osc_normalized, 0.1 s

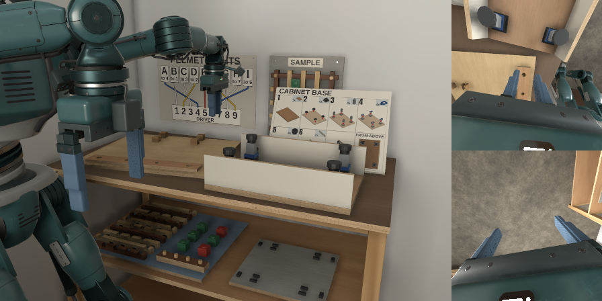R 502 -264 273, 0 0 -100, 0 100 0, 110. L 333 497 222, 0 0 -100, -7 -100 0, 30. Base. Camera 821 -660 462, -35 89 -29, 93 36 0

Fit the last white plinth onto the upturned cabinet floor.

done
